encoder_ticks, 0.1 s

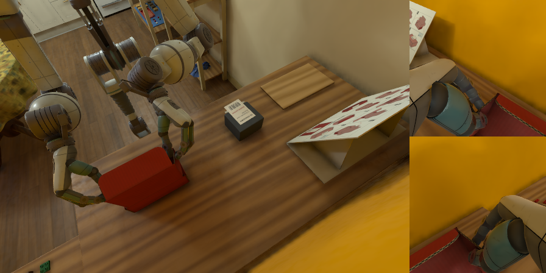R joints 10 11 -6 121 -4 -67 77, 654 -202 179, 55 46 -70, 64 -76 0, 2, tips 24 45 153, 30 72 155, 5 64 154. L joints 27 24 -41 119 -11 -77 110, 656 31 188, 52 -50 -69, -70 -72 0, 3, tips 24 -46 153, 30 -74 154, 6 -66 154. Torso joints 560. Base. Camera 952 35 688, -49 18 -85, 50 86 -11
2161,2179,1983,3428,2006,1288,2926,2,24,45,153,30,72,155,5,64,154,2357,2322,1581,3397,1923,1174,3294,3,24,-46,153,30,-74,154,6,-66,154,560,0,0,2048

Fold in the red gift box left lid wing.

2162,2179,1981,3426,2009,1289,2925,19,22,36,153,30,80,155,5,78,154,2358,2322,1580,3395,1925,1176,3293,20,22,-37,153,30,-83,154,6,-79,154,560,0,0,2048
